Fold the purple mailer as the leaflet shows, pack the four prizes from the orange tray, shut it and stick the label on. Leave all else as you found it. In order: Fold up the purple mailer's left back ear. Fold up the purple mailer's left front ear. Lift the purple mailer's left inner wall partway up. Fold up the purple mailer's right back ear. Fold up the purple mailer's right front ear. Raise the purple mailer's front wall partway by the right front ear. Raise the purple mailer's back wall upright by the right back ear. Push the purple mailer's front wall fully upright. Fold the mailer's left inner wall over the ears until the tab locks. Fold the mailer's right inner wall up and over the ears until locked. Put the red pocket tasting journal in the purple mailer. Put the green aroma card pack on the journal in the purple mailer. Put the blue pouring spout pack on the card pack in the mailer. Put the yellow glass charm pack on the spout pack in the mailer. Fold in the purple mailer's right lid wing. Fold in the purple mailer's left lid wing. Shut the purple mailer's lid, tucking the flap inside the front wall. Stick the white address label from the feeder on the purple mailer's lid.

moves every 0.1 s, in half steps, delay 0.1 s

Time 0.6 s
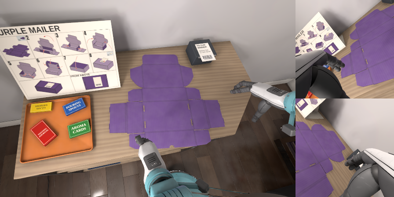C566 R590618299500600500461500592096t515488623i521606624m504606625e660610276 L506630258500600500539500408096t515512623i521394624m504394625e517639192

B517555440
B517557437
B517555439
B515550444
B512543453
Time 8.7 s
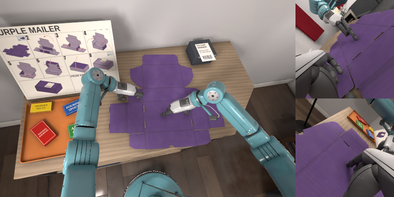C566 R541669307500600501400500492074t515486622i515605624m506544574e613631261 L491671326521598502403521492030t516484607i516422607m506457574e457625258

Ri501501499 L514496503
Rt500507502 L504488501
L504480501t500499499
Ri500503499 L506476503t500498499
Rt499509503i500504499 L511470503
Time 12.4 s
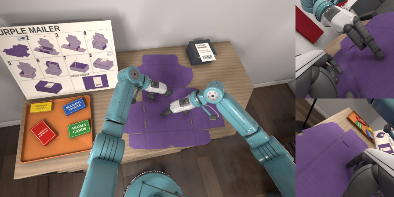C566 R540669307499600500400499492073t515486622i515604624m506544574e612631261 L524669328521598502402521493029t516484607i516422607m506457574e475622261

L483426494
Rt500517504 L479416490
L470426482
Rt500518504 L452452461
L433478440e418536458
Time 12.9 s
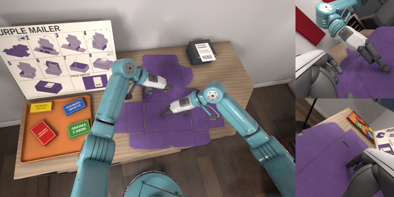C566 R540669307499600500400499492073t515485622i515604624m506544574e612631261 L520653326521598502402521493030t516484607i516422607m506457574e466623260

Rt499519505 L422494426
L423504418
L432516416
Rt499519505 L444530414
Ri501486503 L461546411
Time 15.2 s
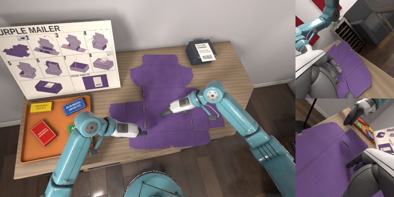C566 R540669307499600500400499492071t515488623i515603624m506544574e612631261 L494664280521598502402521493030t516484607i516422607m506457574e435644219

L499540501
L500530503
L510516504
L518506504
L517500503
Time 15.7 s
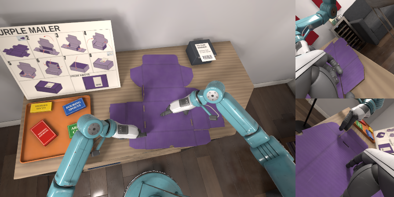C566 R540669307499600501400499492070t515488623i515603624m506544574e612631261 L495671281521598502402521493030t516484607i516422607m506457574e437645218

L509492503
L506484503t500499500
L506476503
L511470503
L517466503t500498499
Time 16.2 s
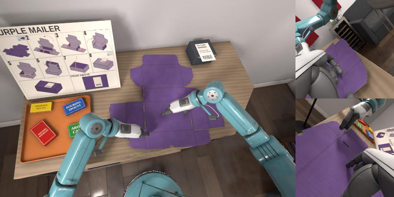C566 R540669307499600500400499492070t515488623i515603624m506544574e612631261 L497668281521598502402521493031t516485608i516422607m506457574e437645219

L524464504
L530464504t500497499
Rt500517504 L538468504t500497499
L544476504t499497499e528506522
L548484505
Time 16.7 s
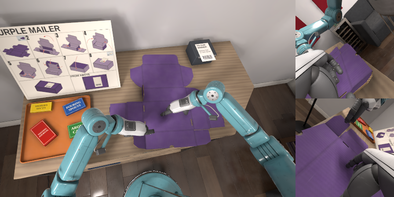C566 R540668307499600501400499492070t515488623i515603624m506544574e612631261 L502658281520598502402520493030t516485607i516422607m506457574e439644224

L551490505t499498499
L551498505
Rt501516504 L548502505
L542508505t500502501
L537514505
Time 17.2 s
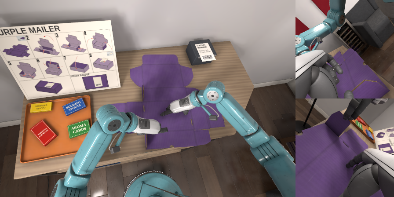C566 R540669307499600501400499492070t515488623i515603624m506544574e612631261 L514654282520598502402520493026t515481606i516422607m506457574e446645230

Rt500515503 L531522505t500503501
L528530505t500505501
L528534505
L528538505
L524540504
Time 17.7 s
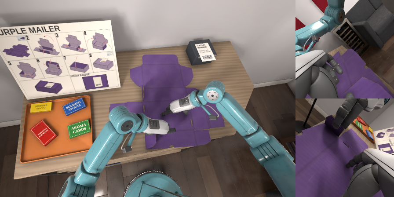C566 R540668307499600500400499492071t515488623i515603624m506544574e612631261 L521658282521598502402521493030t516484607i516422607m506457574e451646231

Rt501515504 L518538504t501501500
L516534504
L513528504t501500500
L507518501
hold
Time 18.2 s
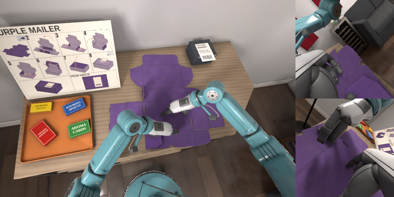C566 R540668307499600500400499492070t515488623i515603624m506544574e612631261 L527668283521598502402521493031t516485607i516422607m506457574e455648229

hold
Lt500499500
Rt500514503
hold
hold
hold
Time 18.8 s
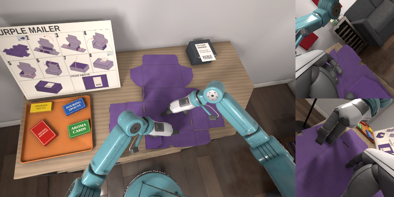C566 R540668307499600501400499492071t515488623i515603624m506544574e612631261 L527669283521598502402521493030t516484607i516422607m506457574e455649229

Lt500500499
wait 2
L500498503
L492466506
L483430509e495486525
L476414510t500501500e493480533
Rt501514504 L469418514
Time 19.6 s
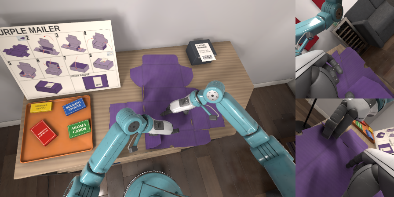C566 R540668307499600500400499492071t515488623i515603624m506544574e612631261 L526661283521598502402521493029t516483607i516422607m506457574e454647231

L444444526
L414472536
L396494543
L390506543
L391524542
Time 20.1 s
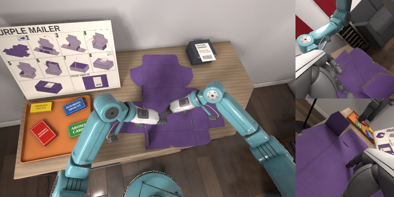C566 R540668307499600500400499492070t515488623i515603624m506544574e612631261 L511649289521598502403521493029t516484607i516422607m506457574e445641236

L394540539
L398554535
L403560533
L415568529
L432570523
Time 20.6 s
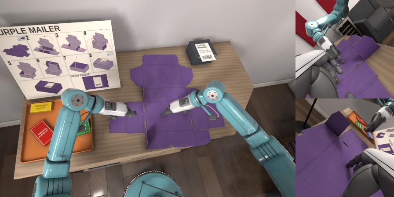C566 R540668307499600501400499492070t515488623i515603624m506544574e612631261 L481659299522598501403522493029t516484607i516422607m506457574e435636234

L460560514
L487542507
L510524504
L520508503
L518500504
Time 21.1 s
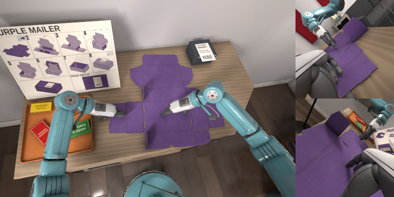C566 R540668307499600501400499492070t515488623i515603624m506544574e612631261 L472671302521598502403521493029t516484607i516422607m506457574e435636234

Rt500513503 L511492503
L507482501
L509474503t500499500
L513470504
L517464503
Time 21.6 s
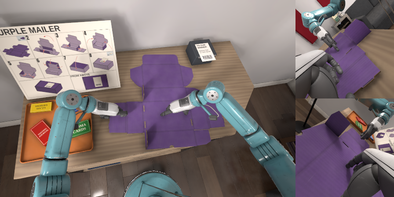C566 R540668307499600500400499492071t515487623i515602625m506544574e612631261 L474668302521598502402521493031t516485607i516422607m506457574e435636234

L525462503t499497499
L535462504
L544466504t499496498
L547472504
L552482504e526506514
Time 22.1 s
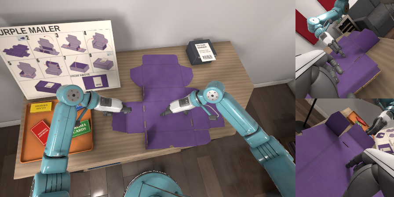C566 R540668307499600501400499492071t515487623i515602625m506544574e612631261 L479658303520598502402520493031t516485607i516422607m506457574e436634237

Rt501514503 L557488505e531508514
L555496507
L552500507
L548506505t499501500
L541512504
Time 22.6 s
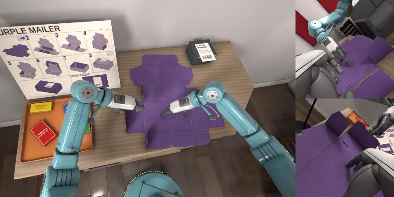C566 R540668307499600501400499492071t515487623i515602625m506544574e612631261 L492653303520598502402520493027t516482606i516422607m506457574e442635241

L533520504t500502500
L521526504t500502501
L484528502t500503501
L453526499t500503501
Rt501513503 L459514499t500502500
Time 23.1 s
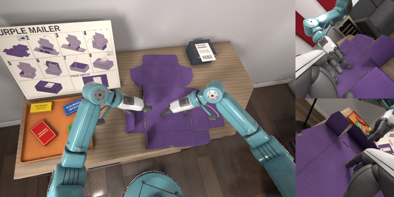C566 R540668307499600500400499492071t515487623i515602625m506544574e612631261 L497658304521598502402521493029t516483607i516422607m506457574e445637241

Rt500512503 L484506502
Rt500511503
hold
hold
Rt500510502 L490530501
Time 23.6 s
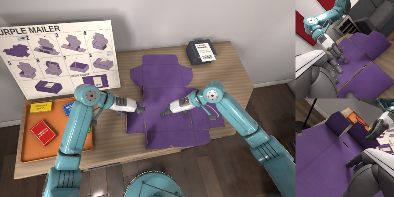C566 R540668307498600500400499492071t515487623i515602625m506544574e612631261 L492659303521598502402521493030t516485607i516422607m506457574e442637239

L479558502t500499500
L484566502
L497552503
L511532503
Rt500510502 L518512504t500500499
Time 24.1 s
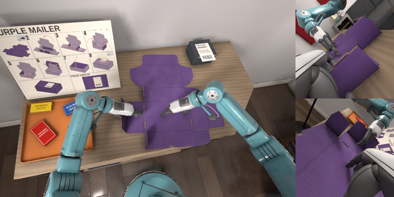C566 R540668307499600500400499492071t515487622i515602625m506544574e612631261 L489671303521598502403521493029t516484607i516422607m506457574e443639236

Rt500509502 L517500503
L509494503
L506486503
Rt500508502 L509478503500500500500
L511472503499500504500
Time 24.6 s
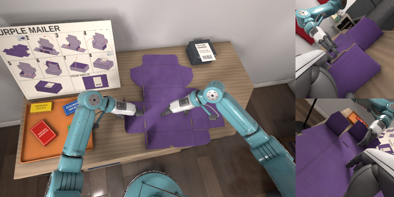C566 R540668307499600500400499492071t515487622i515602625m506544574e612631261 L491669303521598502402521493030t516485607i516422607m506457574e443639237

L514470503499500510500t500499499
L520468503500500514500
Rt500508501 L524468504500500517500
L530470504497500520500
Rt500507501 L534472505497500520500t501498499
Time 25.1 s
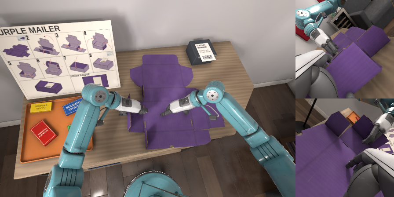C566 R540668307498600500400499492071t515487622i515602625m506544574e612631261 L494661304509600501401509493030t516485607i516422607m506457574e444636241

L538476504497500520500
Rt500505501 L533478504499500516500t500498499
L503466500499500501500t500498499
L467446499501500482500
L448418499503500460500
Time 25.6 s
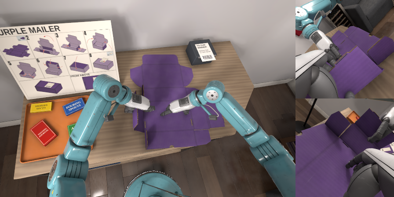C566 R540668307499600500400499492070t515488622i515602625m506544574e612631261 L498653304500600500400500493028t516483607i516422607m506457574e447632247

L450406499503500452500
L470436502501500467500t500501500
L489478503500500486500
hold
hold
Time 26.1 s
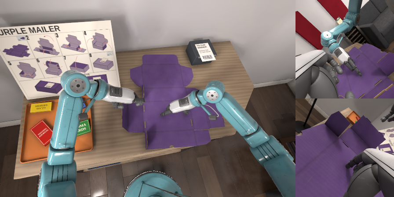C566 R540668307499600500400499492070t515488622i515602625m506544574e612631261 L491638303526596502404526493029t516483607i516422607m506457574e440631244

hold
hold
hold
hold
hold
hold
hold
Rt499505500
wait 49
Ri501488502
hold
hold
Ri501488503
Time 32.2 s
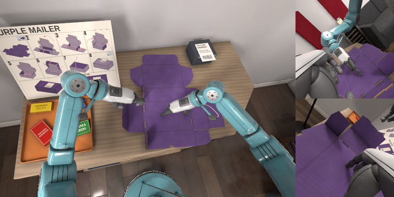C566 R540668307499600500400499492071t515487621i516602624m506544574e612631261 L491638303526596502404526493029t516483607i516422607m506457574e440631244

hold
hold
hold
hold
hold
hold
Ri500488502
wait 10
Rt500505501
hold
hold
hold
hold
hold
Lt500501501i500499502m500500501
Lt501505508i500493510m500499512
Lt503514515i502483516m499488532
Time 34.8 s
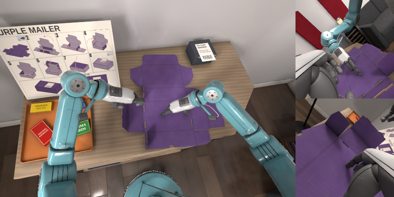C566 R540668307499600500400499492070t515487621i515602624m506544574e612631261 L491638303526596502404526493029t516483607i516422607m506457574e440631244

Lt499523515i502479514m498461547
Lt497522510i504483508m498441539
Lt500515503i504492502m499455521
Lt500506500i503497500m500474503
Lt499504499i502497499m500488499
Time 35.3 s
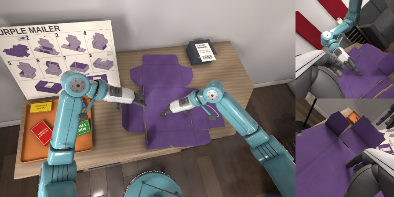C566 R540668307499600500400499492070t515487622i515602624m506544574e612631261 L491638303526596502404526493092t516509624i519397625m504406626e440631244

hold
R506522497t500515504i500486503
R506504497t500517502i500485500 Lm500498500
R507484499t500521496i500484495
R507470501t500517493i500487494
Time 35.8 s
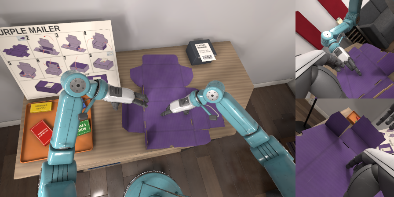C566 R540668307499600500400499492064t515492623i515598625m506544574e612631261 L491638303526596502404526493096t515512623i521395624m504394625e440631244

R509460506t500512486i500491486
R518466510500500503500t501509491i500494493
R528476514499500507500t500510500i501489496m500500498 L518498501499502510500
R538486521499500510500t500501497i500500497m500499500 L576488505496502535500
R545490525499500510500t500502497i500499499 L627484508498500551500e580460579
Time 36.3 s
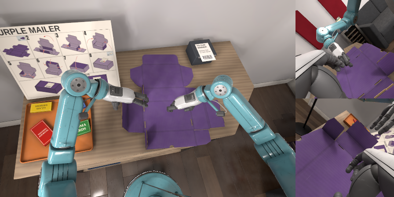C566 R544660309498600500400498492031t516516612i515579614m506544574e615628263 L492638304524597502403524493096t515512623i521395624m504394625e441631245

R551494525500500511500t501508494i501494498m500500498 L637504509499500535500e588474562
R548496525500500511500t500496499i500503500m500500499 L622532508e564488532
R547496527499500510500t500497501i500502500m500500501 L603550506e540490517
R547496527499500510500t500502499i500497497m501500500 L588564505501500499500e533500507
R550498527500502511500t500499497i500501495m500500502 L561586504e525522491
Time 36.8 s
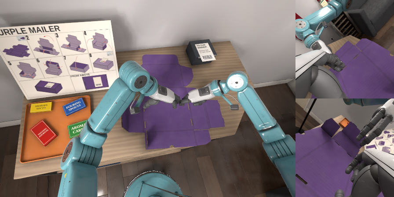C566 R555658315489599499401488492026t516519609i516576612m506543572e621626262 L520640305499600499400499493096t515512623i521395624m504394625e458624258

R545502528499502510500t500503499i500498499m500501500 L534602503
R538506529499500507500t500497499i500501498m500500501 L510606501
R533510535500500506500t500498499i500502499 L500592500
R529518537i500502498 L499568499
R526524539500500500500 L500542500
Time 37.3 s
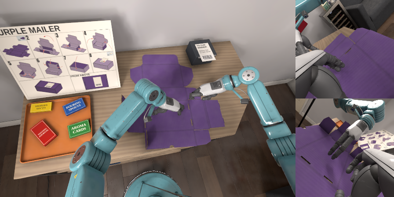C566 R567659323479598498402479493027t516517608i516576608m506543574e622624263 L531666306500600500400500493096t515512623i521395624m504394625e463631254

R521528541 L497528500
R519528538 L497526500m500498501
R511518523 Lm499497501
R506506508 L499524499t500499500
Lm498496501
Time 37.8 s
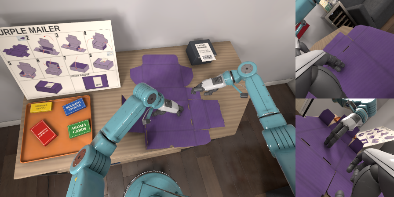C566 R572664332479598498403479493029t516516607i516578607m506543574e615619269 L531668306503600502400503494096t515513623i521395624m505396624e463632253

Lt500498501m498495502
L499524499
Lm498494502
Lt500497501m497493501
hold
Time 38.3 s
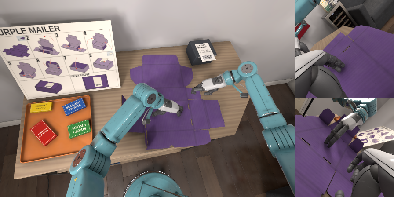C566 R572664332479598498402479493029t516516607i516578607m506543574e615619269 L531668306504600502400504494096t515513623i521395624m505396626e462633253

R501504504 Lm497492500
R503504506
Lm497491499
hold
L501526499m497491499
Lm497493500
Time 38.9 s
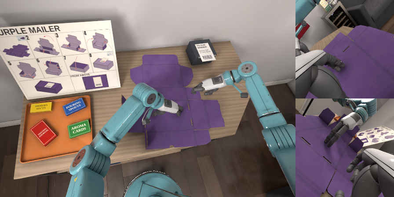C566 R572665332479598498402479493029t516516607i516578607m506543574e615618270 L531668306503600502400503494096t515513623i521395624m504393625e462633253

Lt500496501
R500512503
R500530503 Lm499499501
R500540503 Lm500500501
R503534503 Lt500495501m500501502
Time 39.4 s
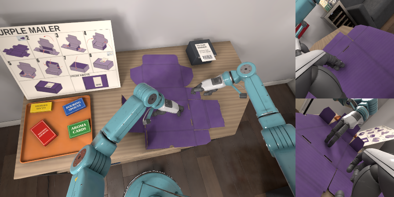C566 R572667332479598498402479493029t516516607i516578607m506543574e614619270 L532668306503600502400503494096t515514622i521395624m503389624e463632253

R497522503 Lt500494501m500502502
R484510502 L499524499m500503502
R483504500 Lt500493502m500504502
R489498500 Lt501492502m501505502
R493488501 Lt500493501m501506502
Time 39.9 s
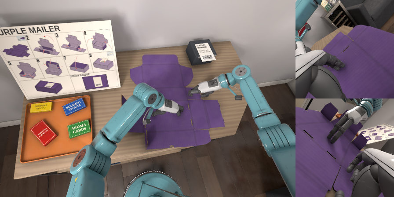C566 R571671332480598499402480493030t516516607i516578607m506543574e612619270 L531668306503600502400503493096t515513622i521395624m503389625e463632253

R493480501 Lt500494501m501506502
R490472501 Lm500507502
R486468500 Lt499494501m500508502
R480464500 Lm500508502
R472464500t500502499 Lm500509502
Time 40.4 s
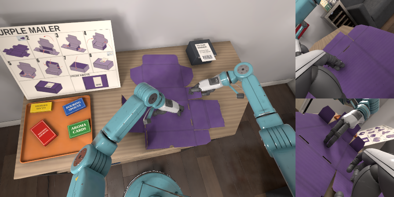C566 R569666332480598498402480493031t516515607i516578607m506543574e613619270 L532668307502600502400503493096t516512622i521395624m504390625e463632253

R465466499 Lm501509502
R458472497t500503499
R453480496499498501500 Lm501510502
R450488496
R449496498 Lm501511502
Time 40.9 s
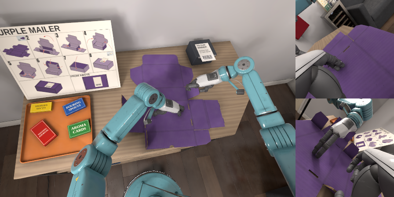C566 R562656332480598499402480493029t516516607i516578607m506543574e613618270 L532668307502600502400502493096t515512622i521395624m503391625e463632253

R449502498 Lm502511502
R452506497 Lm502512502
R459512499t500498501
R467520499 Lm502513503
R473528499t500497501 Lm502514503
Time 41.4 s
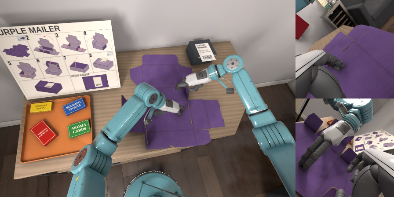C566 R551654331480598498402480492027t516519606i516578607m506543574e607619272 L532668307502600502400502493096t515512622i521395624m504391624e463632253

R473536499t500496501
R469536500t500497500 Lm502515503
R472538500t500498500
R477538500 Lm502515503
R483536500 Lm502516503
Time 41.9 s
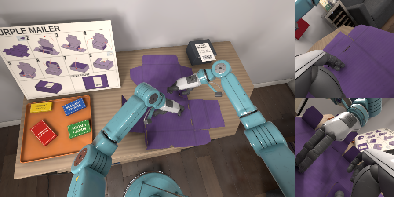C566 R542662330479598498402479493030t516515607i516578607m506543574e601621271 L532668307502600502400503493096t515512622i521395624m504391625e463632253

R486534500
R490524501
Rt500501500 Lm501516502
R497508500 Lm501517502
hold
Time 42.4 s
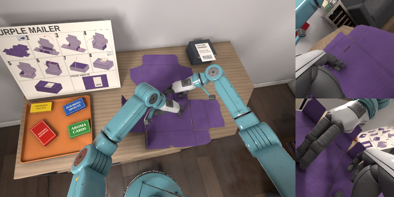C566 R539668330479598498402479493030t516515607i516578607m506543574e598622271 L533668307503600502400503493096t515512622i521395624m504392625e463632253

hold
hold
Lt501495501m502517503
Lm502516503
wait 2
R499506501t500501499 Lm502511502
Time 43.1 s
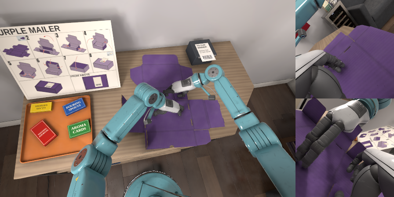C566 R539669330480598498402480493030t516516607i516578607m506543574e598622271 L532668307503600502400503493096t515511622i521395624m504398626e463632253

Lt500496501m502510502
R503486500 Lm502509502
R511448497e533492501 Lm502508502
R520418494 Lm501507502
R525412491t500499500 Lm501507502
R541430479 Lm501506502
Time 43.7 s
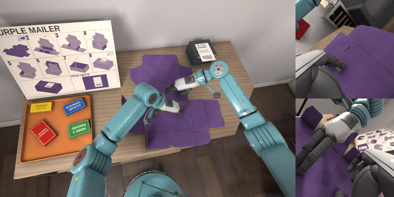C566 R542659329480598499402480493029t516517607i516578607m506543574e603621271 L532668307503600502400503493096t516510623i521395624m505398626e463632253

R566458456 Lm501505502
R587484437 Lm501505502
R594496430 Lm501504502
R589510424 Lm501503501
R576526420
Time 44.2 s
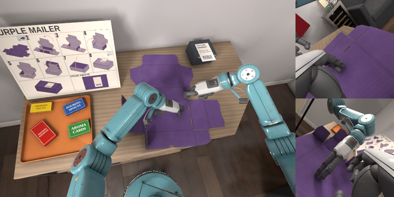C566 R557648319480598499402480493029t516516607i516578607m506543574e623625262 L532668307503600502400503493096t516510623i521395624m504397626e463632253

R560542413 Lm501502501
R545558409
R532570414 Lm501501502
R524578425 Lm501500502
R517572449
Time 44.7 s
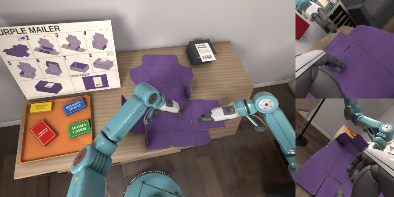C566 R573658296479598499402479493029t516516607i516578607m506543574e642631240 L532668307503600502400503493096t516510623i521395624m504397625e463632253

R508554477 Lm501499501
R497534497
R484516502 Lm501498501
R482504502
R487496501 Lm500498501
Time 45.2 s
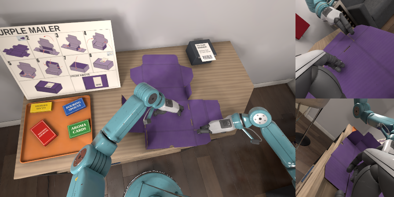C566 R575671286480598499402480493029t516516607i516578607m506543574e643633232 L532668307503600502400503493096t515509623i521395624m504396626e463632253

R494488503 Lm500497500
R494480503
R490472501 Lm500496500
R487468501
R480464500 Lm500496501
